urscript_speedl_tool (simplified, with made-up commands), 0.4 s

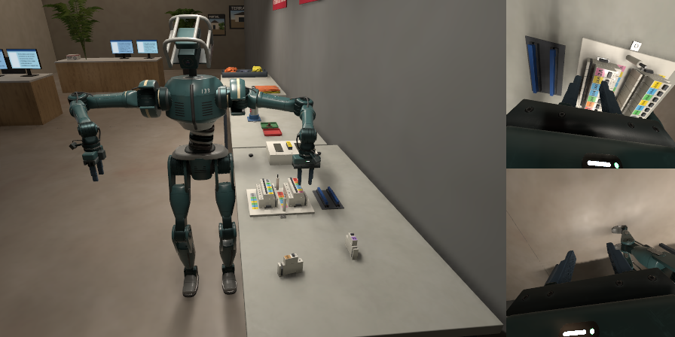R -678 607 1249, -1 100 1, -8 -1 100, 58. L 220 628 1220, 0 100 -1, -100 0 -9, 35. Base. Camera 752, 0 42 91, 100 0 0

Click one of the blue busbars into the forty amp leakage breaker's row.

right: speedl(in_tool([0.000, 0.000, 0.000, 0.00, 0.00, 0.00]), a=5)
right: rq_move(121)
left: speedl(in_tool([-0.105, -0.193, 0.029, 0.00, 0.00, 0.01]), a=5)
left: rq_move(195)
set_base([0.000, 0.000, 0.000])
